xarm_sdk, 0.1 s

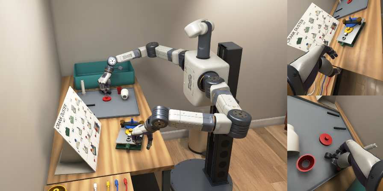R 600 -414 23, -4 4 -100, 75 66 -1, 0, tips 15 38 124, 17 56 125, 6 44 67, -10 40 59, -21 40 53. L 489 411 132, 0 0 -100, -64 77 0, 40, tips 15 -20 124, 23 -75 125, 6 -75 125, -10 -41 65, -22 -39 59. Base. Camera 677 1453 926, -16 -88 -45, -98 20 -2
right.set_servo_cartesian([599.9, -414.5, 23.0, -179.7, -3.1, 131.0])
right.set_gripper_position(0)
right.move_thumb(15.0, 37.9, 124.0)
right.move_index(16.7, 55.9, 125.4)
right.move_middle(6.3, 43.5, 66.5)
right.move_ring(-10.0, 40.3, 58.8)
right.move_little(-21.4, 39.7, 53.3)
left.set_servo_cartesian([489.0, 410.9, 131.9, -179.7, 0.1, -140.4])
left.set_gripper_position(355)
left.move_thumb(14.8, -19.6, 124.2)
left.move_index(23.4, -74.6, 125.1)
left.move_middle(6.1, -74.6, 125.4)
left.move_ring(-10.2, -40.7, 65.5)
left.move_little(-21.5, -38.7, 59.4)
base.move(0.0, 0.0, 0.0)

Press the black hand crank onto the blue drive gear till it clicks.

right.set_servo_cartesian([598.6, -404.7, 42.0, -179.7, -3.1, 128.5])
right.move_thumb(16.1, 48.5, 120.7)
right.move_index(18.2, 44.8, 121.4)
right.move_middle(6.3, 43.5, 64.2)
right.move_ring(-10.1, 40.8, 58.2)
right.move_little(-21.3, 40.5, 52.0)
left.set_servo_cartesian([488.8, 411.0, 132.0, -179.7, 0.1, -140.4])
left.set_gripper_position(356)
left.move_thumb(14.9, -19.4, 124.2)
left.move_index(23.4, -74.7, 125.1)
left.move_middle(6.1, -74.7, 125.4)
left.move_ring(-10.3, -40.7, 65.3)
left.move_little(-21.4, -38.9, 58.6)
